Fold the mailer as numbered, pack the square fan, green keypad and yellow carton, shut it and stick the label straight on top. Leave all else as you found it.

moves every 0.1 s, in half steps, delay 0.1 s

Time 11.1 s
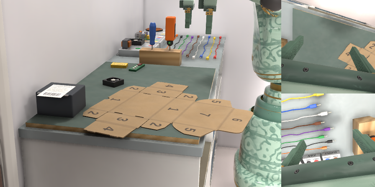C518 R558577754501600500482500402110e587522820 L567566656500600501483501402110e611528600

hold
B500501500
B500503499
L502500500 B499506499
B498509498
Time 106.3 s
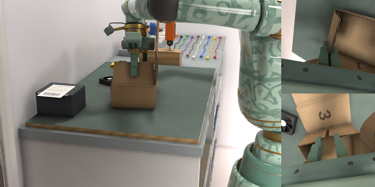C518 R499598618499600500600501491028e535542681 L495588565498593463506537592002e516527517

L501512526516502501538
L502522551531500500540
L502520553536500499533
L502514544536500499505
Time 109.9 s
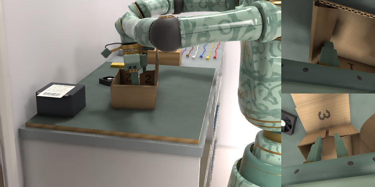C518 R499598618500600500600500492028e535542680 L497601570510599488507512599000e517543509

L496464478518498509500
L495502464518500507500
L497528472511500502500
L496534491
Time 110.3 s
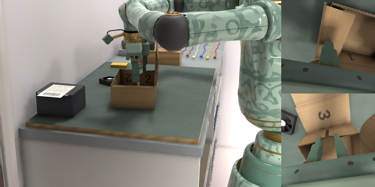C518 R499598618500600500600500492028e535542680 L497593565504600502506498600000e520542497

L498526498
L498524500
L498522500500500498500
hold
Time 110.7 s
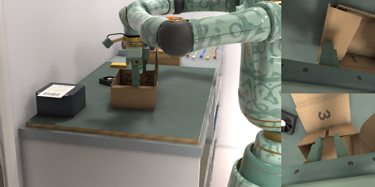C518 R499598618500600500600500491028e535542680 L496595564503600503506497600000e521544495

hold
L498526500
L498534500
L498534500
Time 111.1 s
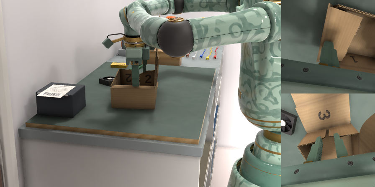C518 R499598618499600500600501491028e535542680 L496595564503600503506497600000e521544495

hold
hold
hold
hold
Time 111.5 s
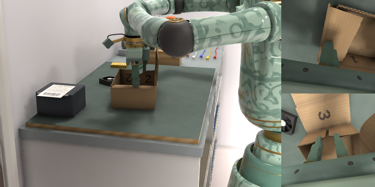C518 R499598618499600500600501491028e535542680 L496595564502600503506496600000e521544495

hold
L498522509495500495500
L499512516493500493500
L500510533491500494500
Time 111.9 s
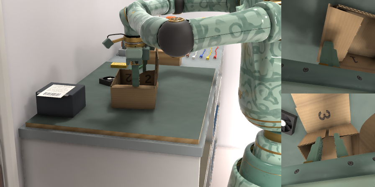C518 R499598618499600500600501491028e535542681 L496595564503600502506498600000e521543496

L502512544489502494500
L503522538486502492500
L501528528486500492500
L501540518484500491500
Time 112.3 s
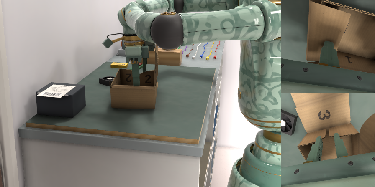C518 R499598618500600500600500491028e535542681 L497596571507599492506507600000e517541507

L500552512484500491500
L500550500484500491500
L500544490486500490500
L499532484
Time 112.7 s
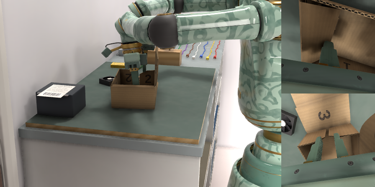C518 R499598618500600500600500491028e535542681 L497605573513597480507519598000e516544517

L496520480
L497510484
hold
hold
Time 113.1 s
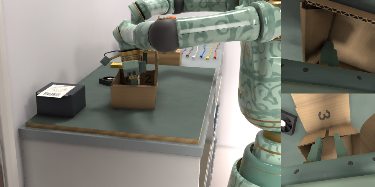C518 R499598618500600500600500491028e535542681 L497609569516596477507522597000e516546516

hold
hold
L500498498493458505500
L501494496488414512500
L501494496486398513500
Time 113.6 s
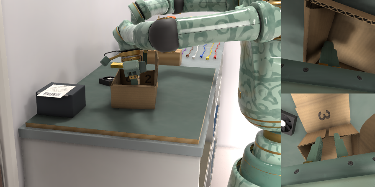C518 R499598618500600500600500491028e535542681 L497609569517596477495524597000e516545516

L502494498484398511500
L502494498482398512500
L502496498482398510500
L501496496479396508500
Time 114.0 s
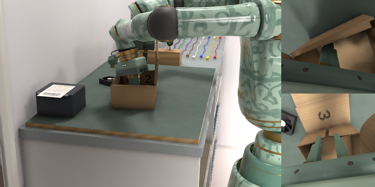C518 R499598618500600500600500491028e535542681 L498607569523596483421529554000e516536515

L501494496478404504522
L502486498486440492500
L502478498497478482540
L502476498502498479526
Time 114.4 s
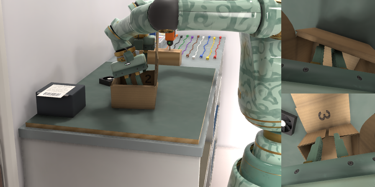C518 R499598618500600500600500491028e535542681 L499605568531594487405532502022e516532515

L502474500504504481538
L502474500503504485500
L499478496502506487500
L498488490506514491500
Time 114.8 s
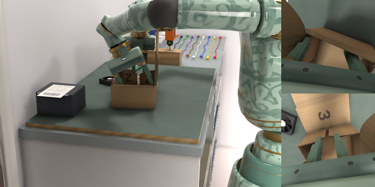C518 R499598618500600500600500492028e535542680 L500599568544589489411545503080e516531517

L497498484509522496500
L497508484508518498500
L496514489
L497520493500502498500
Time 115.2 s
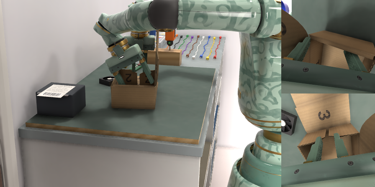C518 R499598618500600500600500492028e535542680 L500598566546588489413547516080e516532515

L497522494
L499522494
L499524494
hold
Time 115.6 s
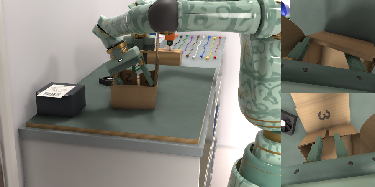C518 R499598618500600500600500491028e535542680 L499599566547588489414548517081e516534516

hold
L499522494
hold
L499520494
